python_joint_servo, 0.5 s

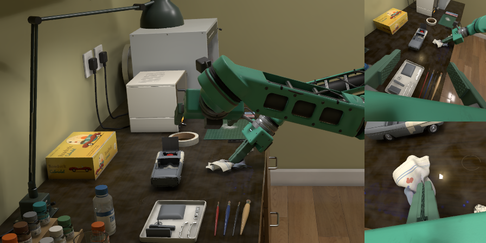R joints 6 -52 45 82 38 -40 151, 405 -216 7, 68 19 -70, 27 -96 0, 2. L joints 16 -28 42 96 101 -120 141, 422 143 252, 29 -81 -51, -96 -26 -12, 104. Torso joints 505. Base. Camera 258 1302 606, 17 -94 -29, -98 -16 -7
right.servo_j([0.110, -0.915, 0.784, 1.432, 0.667, -0.702, 2.640])
right.gripper.move(0.002)
left.servo_j([0.283, -0.485, 0.727, 1.669, 1.759, -2.095, 2.465])
left.gripper.move(0.104)
torso.move(0.505)
base.move(0.000, 0.000, 0.000)

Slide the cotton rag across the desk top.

right.servo_j([0.120, -0.853, 0.791, 1.379, 0.652, -0.710, 2.668])
right.gripper.move(0.005)
